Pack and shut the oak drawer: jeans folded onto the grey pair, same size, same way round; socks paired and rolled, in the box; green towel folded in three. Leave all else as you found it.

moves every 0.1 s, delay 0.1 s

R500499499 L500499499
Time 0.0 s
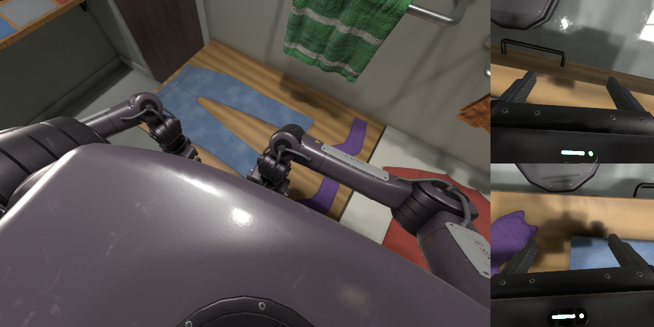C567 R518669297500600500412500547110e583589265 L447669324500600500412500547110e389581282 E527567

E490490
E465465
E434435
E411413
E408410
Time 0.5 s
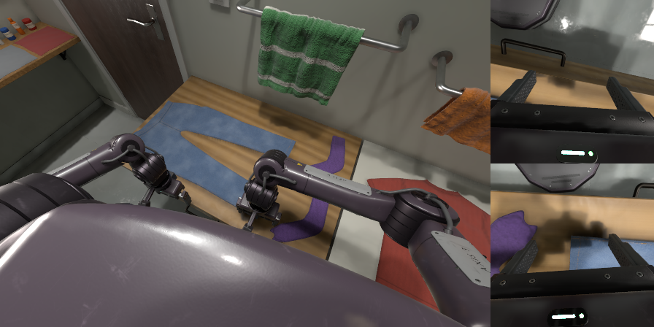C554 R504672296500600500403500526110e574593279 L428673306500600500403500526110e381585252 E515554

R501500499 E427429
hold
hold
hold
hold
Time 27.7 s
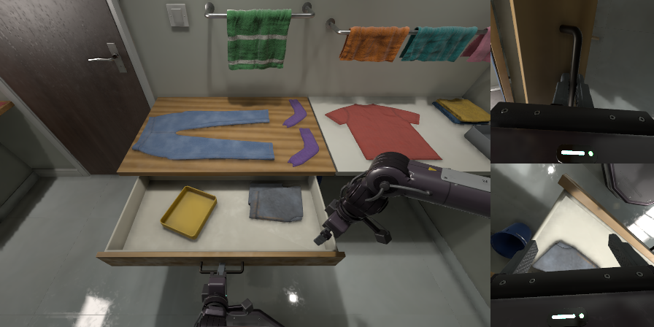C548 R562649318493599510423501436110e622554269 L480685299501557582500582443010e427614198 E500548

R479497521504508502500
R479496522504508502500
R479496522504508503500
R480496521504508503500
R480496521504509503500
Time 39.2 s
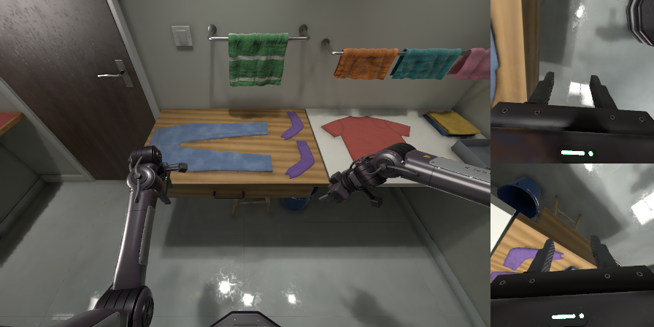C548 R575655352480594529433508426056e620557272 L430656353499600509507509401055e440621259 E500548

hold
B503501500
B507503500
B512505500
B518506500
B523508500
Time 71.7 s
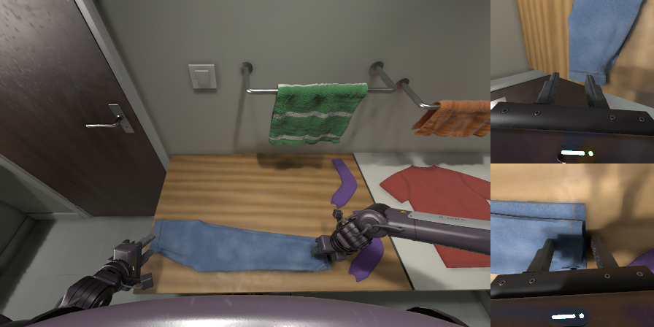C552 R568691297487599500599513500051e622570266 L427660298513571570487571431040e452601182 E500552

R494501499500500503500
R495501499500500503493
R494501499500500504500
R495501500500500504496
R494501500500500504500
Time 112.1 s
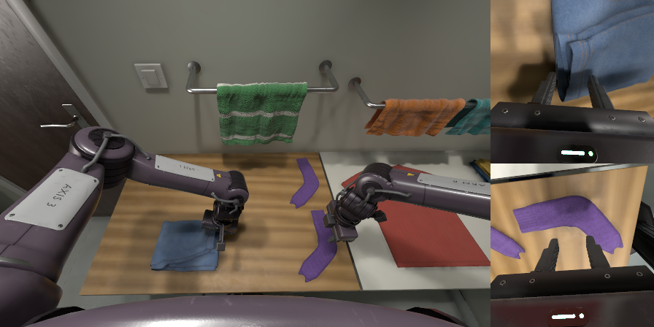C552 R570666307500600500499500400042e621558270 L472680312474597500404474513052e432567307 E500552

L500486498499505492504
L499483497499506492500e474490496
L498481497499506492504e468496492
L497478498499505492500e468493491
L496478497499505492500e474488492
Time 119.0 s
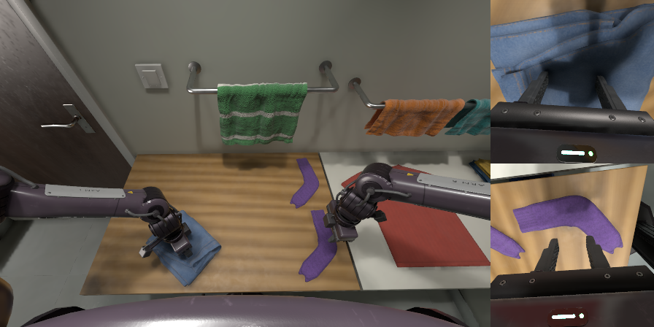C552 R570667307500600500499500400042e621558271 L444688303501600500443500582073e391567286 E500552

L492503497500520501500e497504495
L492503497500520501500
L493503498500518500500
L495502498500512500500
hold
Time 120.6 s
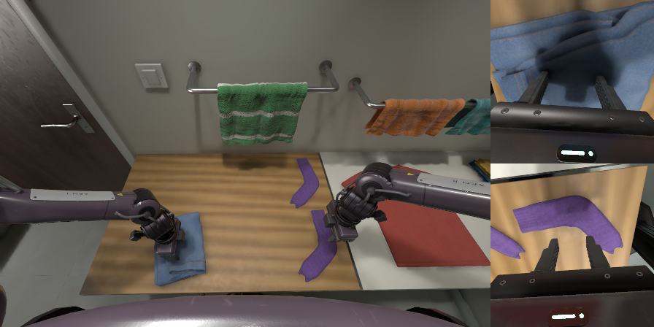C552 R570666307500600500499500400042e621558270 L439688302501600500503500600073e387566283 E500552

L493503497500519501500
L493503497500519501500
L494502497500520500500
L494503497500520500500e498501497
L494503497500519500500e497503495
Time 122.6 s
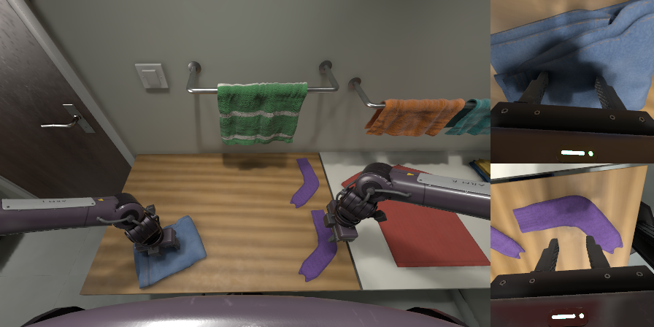C552 R570667307500600500499500400042e621558270 L429688300500600500599500512073e381565275 E500552

L494503497500518500500e499501498
L494502497500517500500
L494503497500515500500
L495503498500513500500
L496502498500512500500
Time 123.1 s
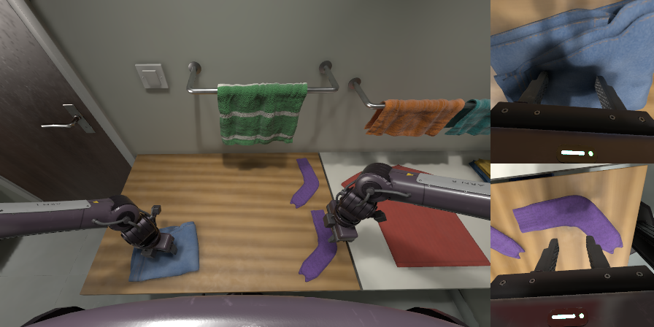C552 R570667307500600500499500400042e621558271 L427688299500600500599500483073e380564274 E500552

L496502498500510500500
hold
hold
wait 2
L498499498
L498494498
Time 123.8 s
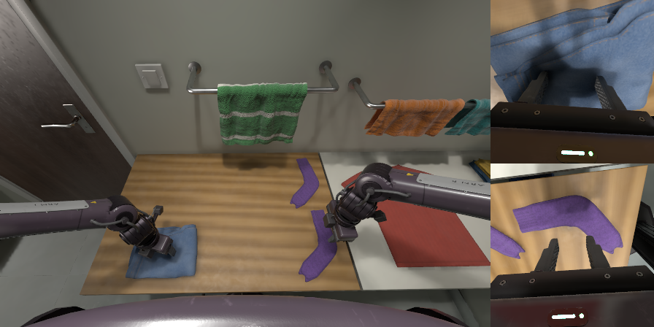C552 R570667307500600500499500400042e621558271 L426688299500600501597500475073e380564273 E500552

L498491499
L499488499
L499485500500497500500
L499483500500494500500
L499481501500492500500
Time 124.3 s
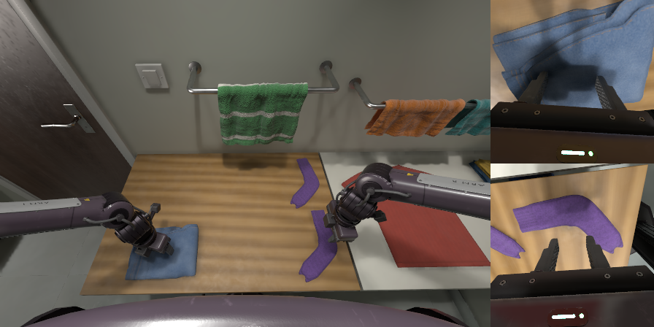C552 R570667307500600500499500400042e622558270 L426682299500600500597500478073e378561270 E500552

L499479501500491500500
L497477502499491501500
L496475503500492500500
L496474503500492500500
L496474502500492500500
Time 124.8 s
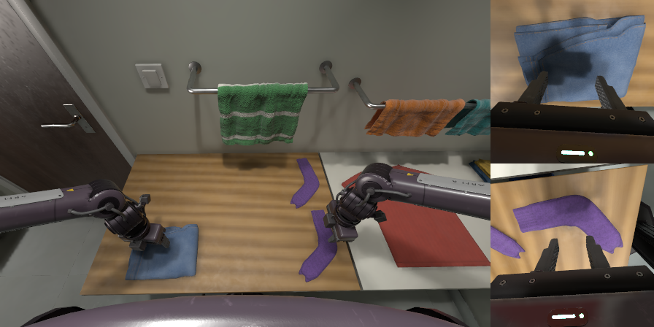C552 R570667307500600500499500400042e622558270 L424669300500600500600500494073e374556264 E500552

L498483501500495500500
hold
L500500500
hold
hold
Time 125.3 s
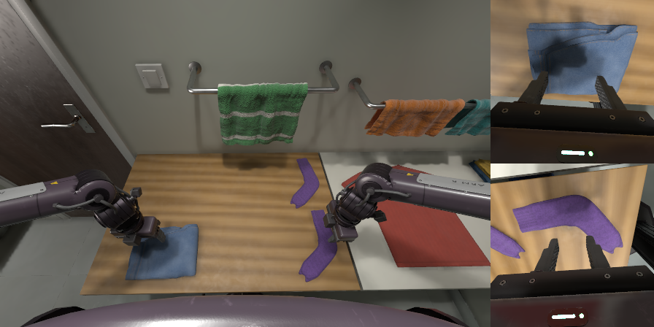C552 R570667307500600500499500400042e622558270 L424664301500600500600500500073e374555262 E500552

hold
L501499499
L502499499
hold
hold
hold
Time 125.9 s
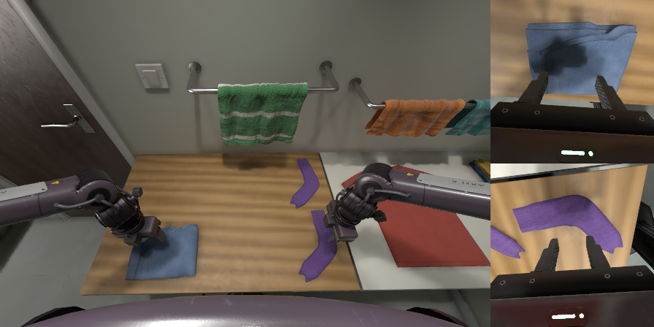C552 R570667307500600500499500400042e622558270 L424663301500600500600500500073e374555263 E500552

R493506518500506500500
R485512537500512500500
R482514543500514500500
R483514540500514500503
R485513536501514500500
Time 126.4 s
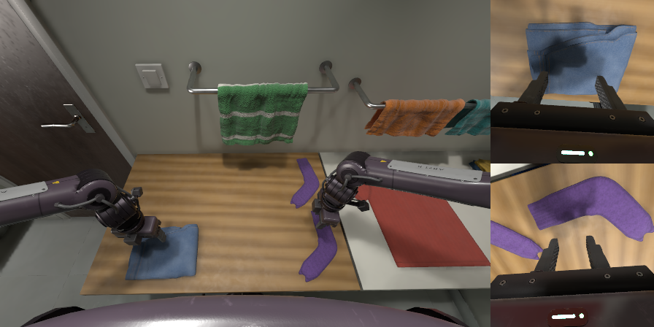C552 R564673324500600499480499402042e612563283 L424664301500600500600500500073e374555262 E500552

R487512532501514500500
R488511529501514500500e473509522
R489512527500514500503e473510519
R491511525500514500500e475512515
R492511520501514500500
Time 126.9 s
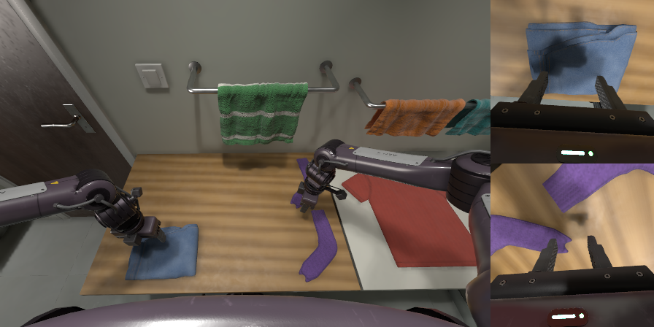C552 R557680341500600499454499411046e598569294 L424663301500600500600500500073e374555262 E500552

R493511516501513500500
R495511512500513500500
R497510508501514500503
R499510504501513500500
R500509502500508500500
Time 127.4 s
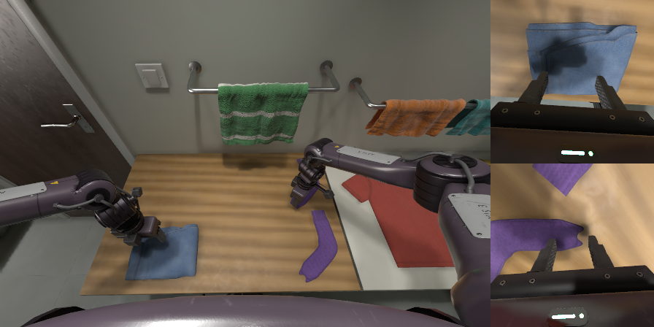C552 R555686347500600500433500426049e591575296 L424663301500600500600500500073e374555262 E500552

R500509500
R501508499
R501508499
R500506499
R500504499
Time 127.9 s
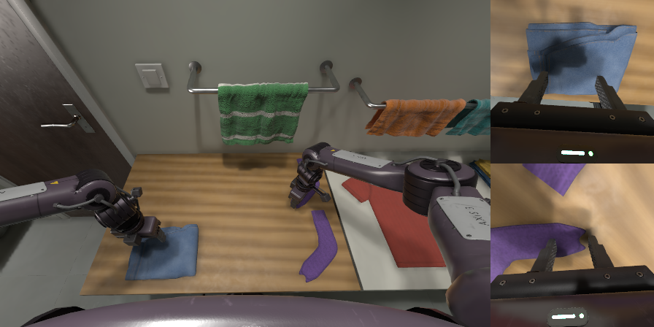C552 R555691347500600499432500427049e588578296 L424663301500600500600500500073e374555262 E500552

R501502499
R501502499
hold
hold
hold
hold
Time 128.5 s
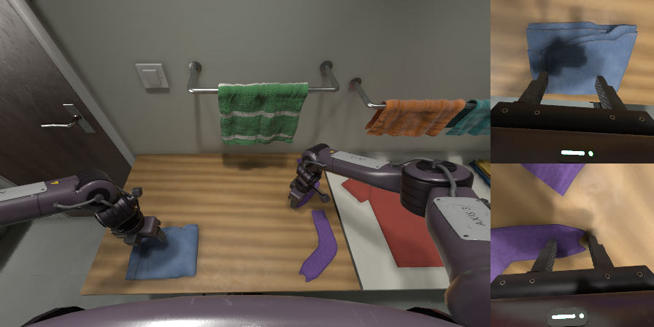C552 R555691348500600500432500427049e587578297 L424663301500600500600500500073e374555263 E500552

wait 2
R501501499500500501494
R502501500500500501488
R503501501
R503502501500500500483
R502502500
R502501499500500500492
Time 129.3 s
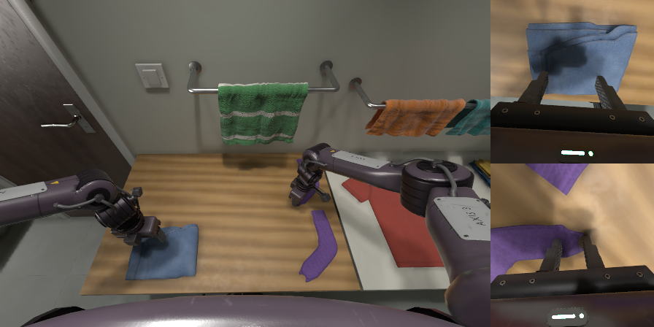C552 R555691349500600500431500427032e587578297 L424663301500600500600500500073e374555263 E500552

R503502500
R503502500499500501495
R503502500
R503502500500500500495
hold
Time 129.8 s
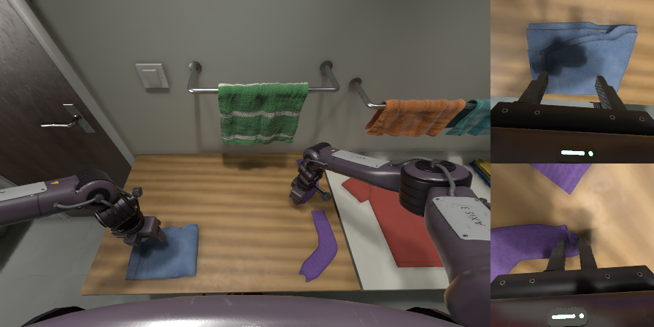C552 R556691350500600500431500427014e587578297 L424663301500600500600500500073e374555263 E500552

R503502500500500500495
R504502501
R503502500500500500497
R503502500
R503502500500500500504
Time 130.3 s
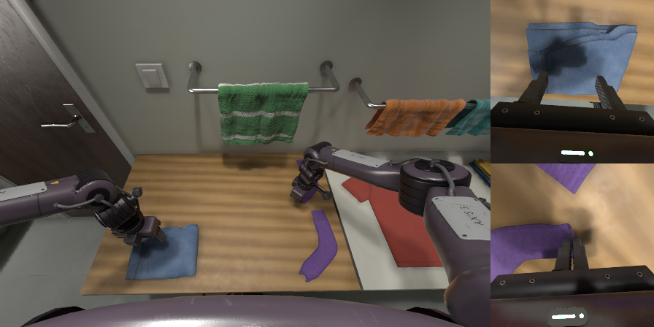C552 R557691351500600500431500427003e587578297 L424663301500600500600500500073e374555263 E500552

R503502500500500500495
hold
hold
hold
hold
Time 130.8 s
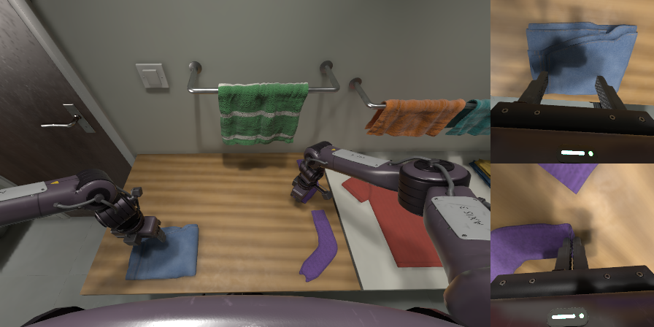C552 R557691351500600500431501427003e587578297 L424663301500600500600500500073e374555263 E500552

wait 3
R502494500
R503485501
R503479502
R503476500
R503474500e507485502
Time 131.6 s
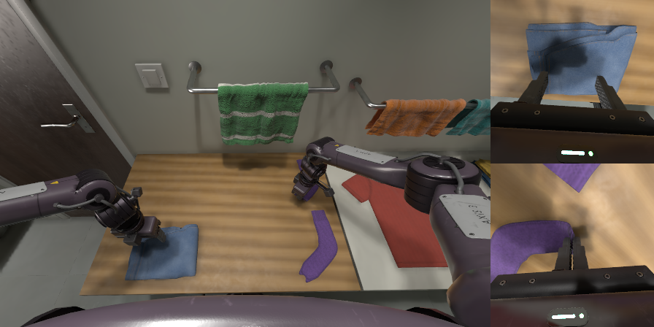C552 R558685351500600500431501427003e590574297 L424663301500600500600500500073e374555262 E500552

R504474499
R505472499
R507469499
R509466499
R509464499
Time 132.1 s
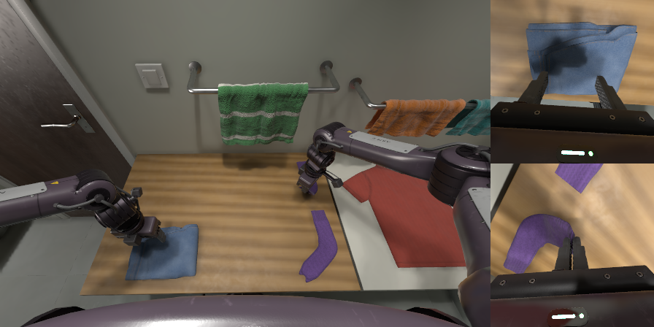C552 R561669352500600501431501427003e598566295 L424663301500600500600500500073e374555262 E500552

R510464498
R510463498
R509465498e507482498
R508467499499499500500e504478500
R507469498499497500500e503474499 L500500499
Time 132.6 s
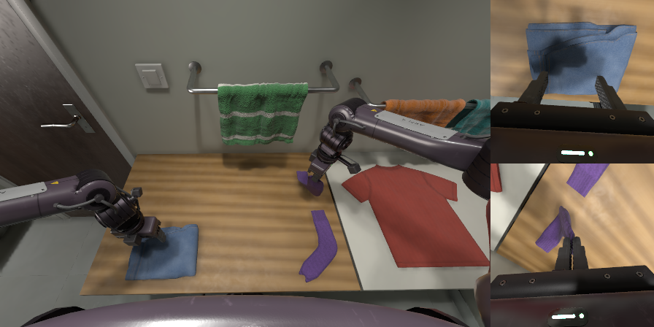C552 R566648352500600500432500427003e604555293 L424663301500600500600500500073e374555262 E500552

R506470496500495500500e504473498
R504471494500494500500e504475497
R505473492499494500500e504479496
R505474491500494500500e503477495
R504475489500494500500e504477493
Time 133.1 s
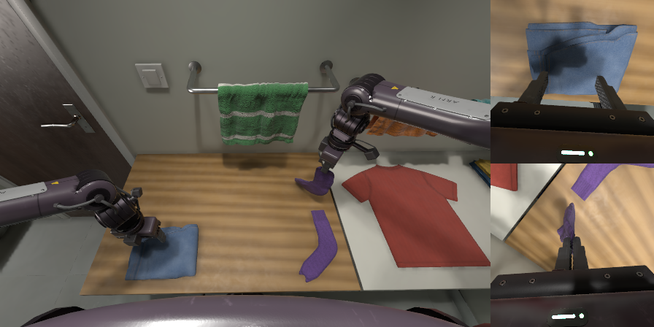C552 R568634349500600500439500421003e607542289 L424664301500600500600500500073e374555262 E500552

R504475488500494500500e504479492
R503476487500494500500e504481492
R502478486500494500500e503482492
R502480486499495500500e502482492
R501487491499497500500
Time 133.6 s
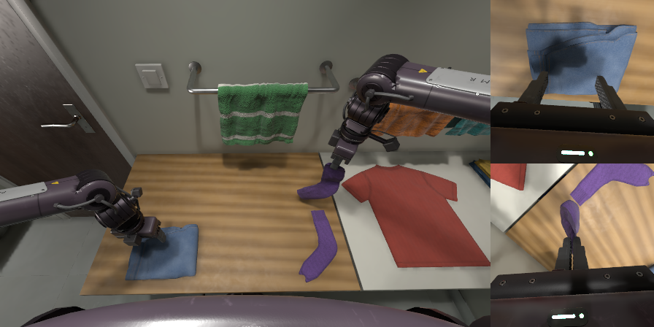C552 R570621343500600501448501414003e610531283 L424664301500600500600500500073e374555262 E500552

hold
hold
hold
hold
hold
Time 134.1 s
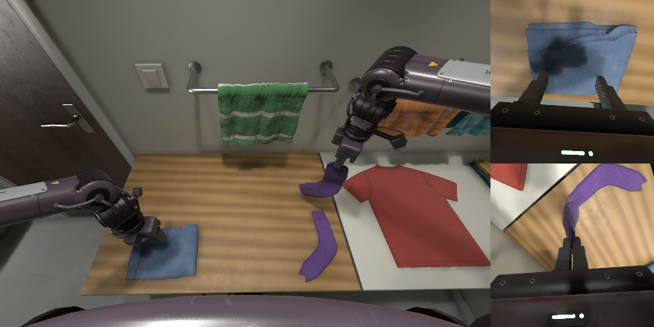C552 R570619342500600500449500414003e610530283 L424664301500600500600500500073e374555262 E500552

hold
hold
hold
hold
hold
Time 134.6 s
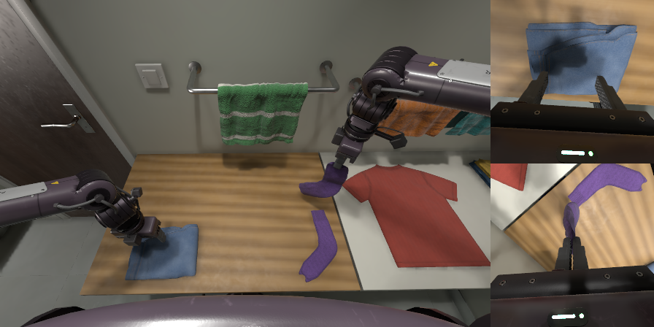C552 R570619342500600500449500414003e610530283 L424663301500600500600500500073e374555262 E500552

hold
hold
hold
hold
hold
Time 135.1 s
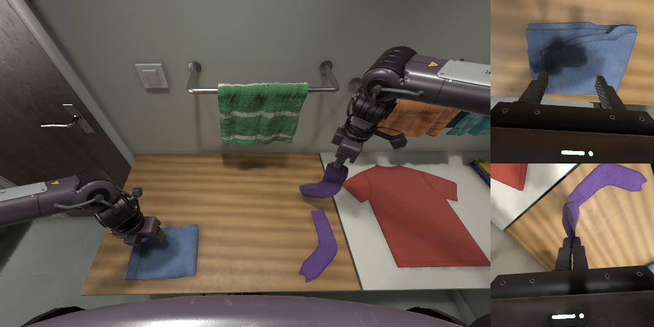C552 R570619342500600500449500414003e610530283 L424663301500600500600500500073e374555262 E500552

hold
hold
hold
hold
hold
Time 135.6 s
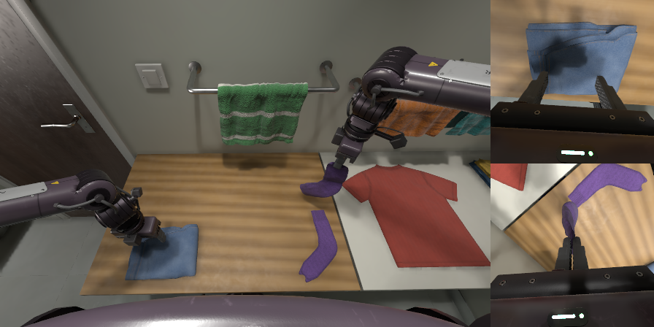C552 R570619342500600500449500414003e610530283 L424664301500600500600500500073e374555262 E500552

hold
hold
R503503492503502498500
R506507485505504497500
R508508482505505496500
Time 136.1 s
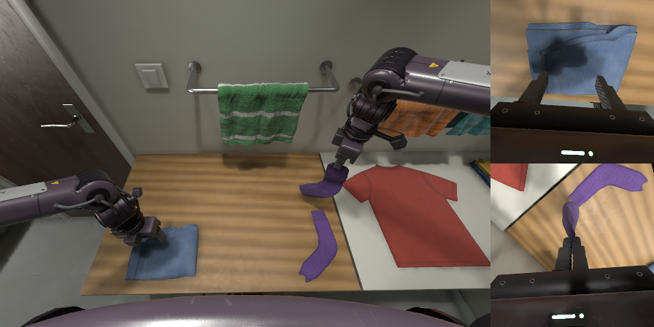C552 R571620340502600502448503415003e613531280 L424664301500600500600500500073e374555262 E500552

R508508482505505496500
R507508482505505496500
R506508483505505495500
R506508483506505495500
R507508483506505496500
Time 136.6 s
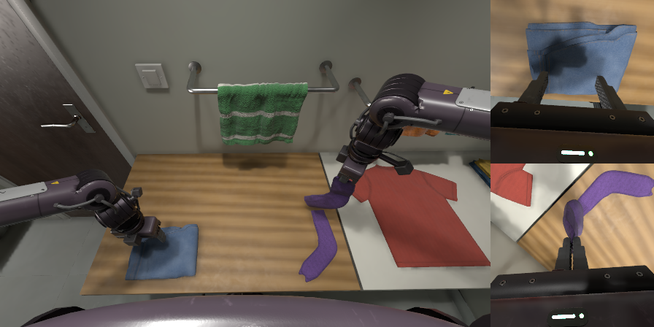C552 R574625331511599511440516421003e618534275 L424663301500600500600500500073e374555263 E500552

R507508483505505496500
R507508482505505495500
R507508482505505495500e502501497
R507508483505505496500
R507508483506505496500
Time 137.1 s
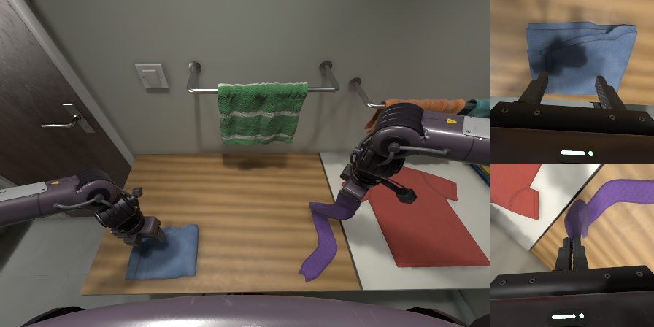C552 R578630322521596520435529430003e621536271 L424663301500600500600500500073e374555263 E500552

R507508483506506495500
R507508483505506495500
R506508484505505496500
R504504490
R501501496
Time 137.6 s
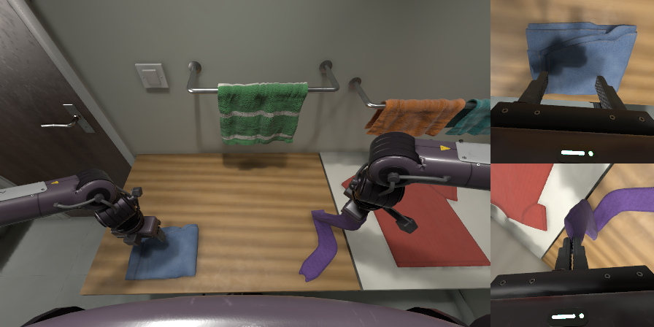C552 R581634313530592527431540440003e622539270 L424663301500600500600500500073e374555263 E500552

hold
hold
hold
hold
hold
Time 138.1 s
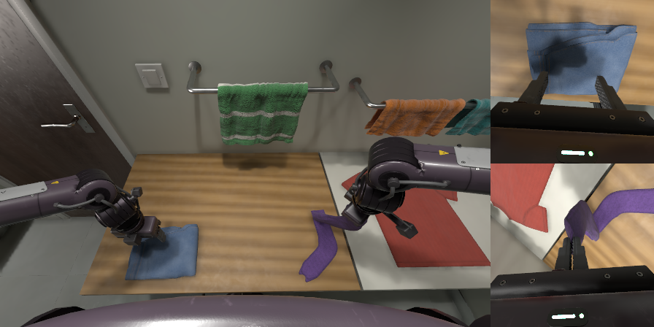C552 R581634313530592527431540440003e621539271 L424663301500600500600500500073e374555263 E500552

R512499506
R522500513
R523501513
R519501510
R513500507
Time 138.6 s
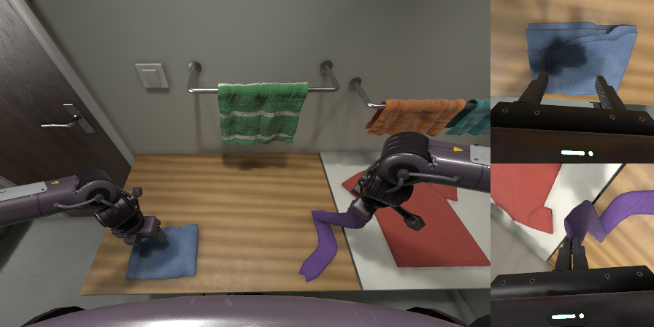C552 R589635318530592526431540439003e625541263 L424663301500600500600500500073e374555263 E500552

R507501504
R502505500e498497504
R498509496e497498507
R495512495e497505509
R494515493e498511508
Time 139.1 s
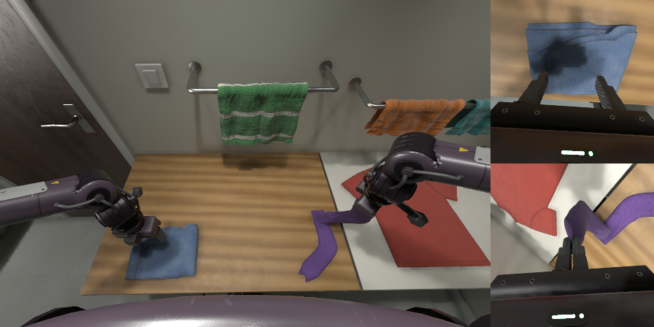C552 R591638319530592527431540440003e625542264 L424664301500600500600500500073e374555263 E500552

R492515491501500499500
R490513489
R486512487501500499500
R484513485501500499500
R482514484502500498500
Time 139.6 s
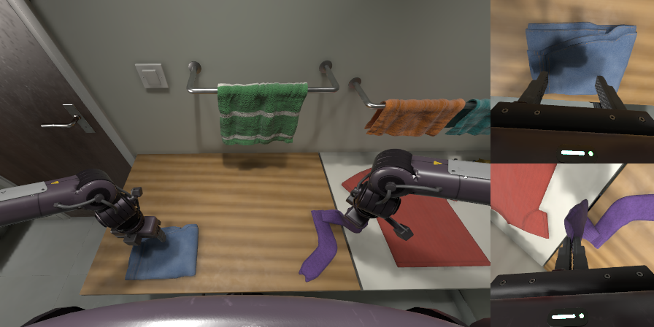C552 R586646314532591528432542440003e622545271 L424663301500600500600500500073e374555263 E500552

R482514484
R482515484501500499500
R483516483501500499500
R484517483501500499500
R484518483
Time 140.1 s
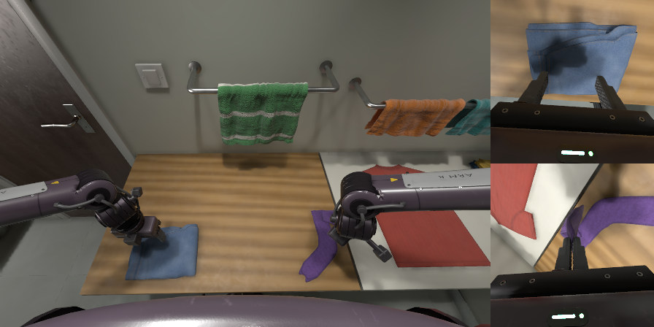C552 R576655306534589529433545441003e612551285 L424663301500600500600500500073e374555263 E500552

R485520483501500500500e477516521
R486521483
R486522483
R486522483500500499500
R487520484
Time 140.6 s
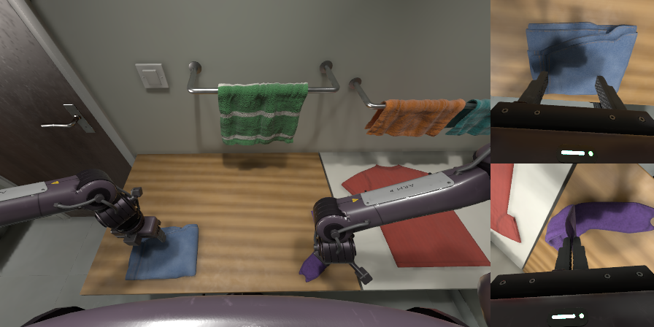C552 R568666297535589530433546441003e600563294 L424664301500600500600500500073e374555263 E500552

R488519485501500500500
R490518487
R490517488
R491515489
R492514490e484514502
